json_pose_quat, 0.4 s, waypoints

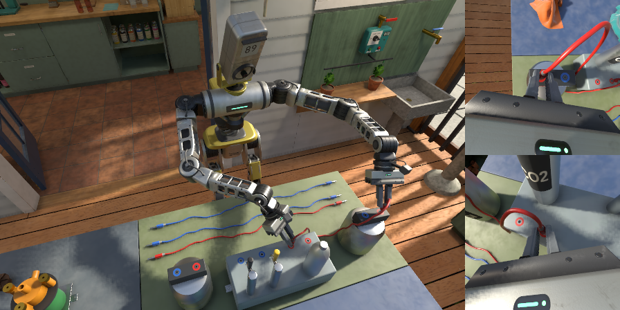R 643 27 128, 53 38 -76, 56 -83 -2, 14. L 659 357 241, 63 -16 -76, -26 -97 -1, 14. Base. Camera 999 -290 1016, -67 19 -72, 28 96 -1
{"right": {"position": [0.643, 0.027, 0.128], "rotation": [0.112, -0.897, -0.271, -0.330], "gripper": 0.014}, "left": {"position": [0.659, 0.357, 0.241], "rotation": [0.039, 0.930, -0.123, 0.344], "gripper": 0.014}, "base": [0.000, 0.000, 0.000]}

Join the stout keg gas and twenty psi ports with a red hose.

{"right": {"position": [0.645, 0.027, 0.096], "rotation": [0.108, -0.905, -0.273, -0.307], "gripper": 0.000}, "left": {"position": [0.660, 0.358, 0.204], "rotation": [0.040, 0.939, -0.123, 0.319], "gripper": 0.000}, "base": [-0.001, 0.000, 0.000]}
